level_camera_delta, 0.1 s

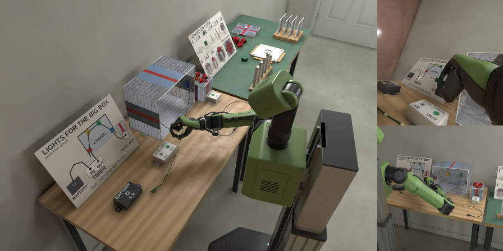R -83 1010 1009, -77 51 -39, -59 -80 10, 0, tips 17 35 106, 19 55 109, 7 45 63, -10 43 55. Base. Camera 1133, 0 68 73, 100 1 0

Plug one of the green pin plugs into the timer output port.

R494502500525506507500t503519489i505480483m500500500r500500501 B500500500
